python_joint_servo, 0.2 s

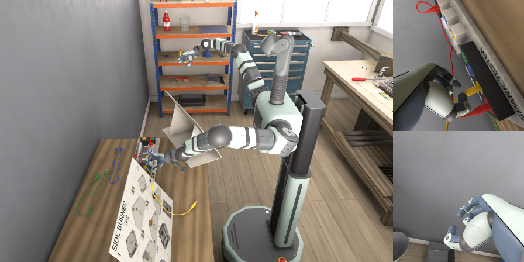R joints 157 43 -52 53 -53 -34 12, 492 -623 1181, 33 25 -91, 90 -37 22, 11, tips 15 23 91, 15 56 92, 5 37 62, -9 33 55. L joints 112 18 37 94 9 42 -102, 669 111 935, 74 41 -53, -53 85 -7, 5, tips 14 -27 90, 15 -52 91, 5 -37 60, -9 -34 53. Torso joints 721. Base. Camera 460 1159 1839, -2 -83 -55, -100 3 -1
right.servo_j([2.739, 0.746, -0.910, 0.920, -0.932, -0.599, 0.214])
right.gripper.move(0.011)
right.move_thumb(0.015, 0.023, 0.091)
right.move_index(0.015, 0.056, 0.092)
right.move_middle(0.005, 0.037, 0.062)
right.move_ring(-0.009, 0.033, 0.055)
left.servo_j([1.947, 0.306, 0.652, 1.639, 0.150, 0.734, -1.775])
left.gripper.move(0.005)
left.move_thumb(0.014, -0.027, 0.090)
left.move_index(0.015, -0.052, 0.091)
left.move_middle(0.005, -0.037, 0.060)
left.move_ring(-0.009, -0.034, 0.053)
torso.move(0.721)
base.move(0.000, 0.000, 0.000)

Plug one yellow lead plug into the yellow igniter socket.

right.servo_j([2.735, 0.745, -0.908, 0.921, -0.930, -0.597, 0.214])
right.move_thumb(0.015, 0.023, 0.090)
left.servo_j([1.992, 0.414, 0.783, 1.764, 0.342, 0.634, -1.594])
left.gripper.move(0.011)
left.move_thumb(0.014, -0.023, 0.090)
left.move_index(0.014, -0.056, 0.092)
left.move_middle(0.005, -0.036, 0.062)
left.move_ring(-0.009, -0.034, 0.055)
